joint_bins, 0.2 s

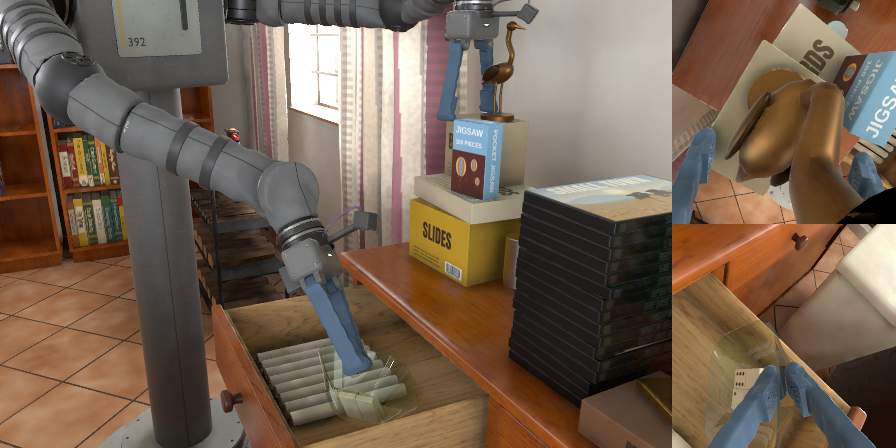R joints 67 9 -97 47 51 -52 -137, 784 -108 740, 64 -6 -76, 44 -78 44, 4. L joints 82 39 -70 72 126 -129 83, 637 303 1005, 0 0 -100, 9 -100 0, 124. Camera 1259 -556 1138, -71 63 -31, 66 75 -2

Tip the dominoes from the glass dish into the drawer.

127 124 119 133 104 115 142 0 128 128 128 128 128 128 128 255
